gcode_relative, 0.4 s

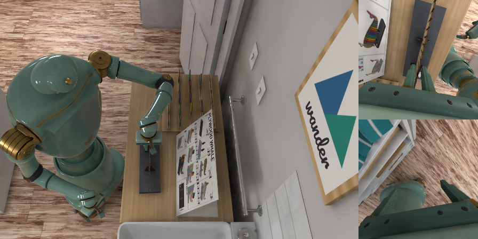R 320 -221 610, 0 0 -100, 0 -100 0, 110. L 450 98 930, 0 -1 -100, -83 -56 1, 16. Base. Camera 842 -410 2200, -24 48 -85, 85 52 5

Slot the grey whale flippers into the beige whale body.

T2 G91 G1 X-2.9 Y77.1 Z24.7 A0.0 B0.0 C0.0 S25.9
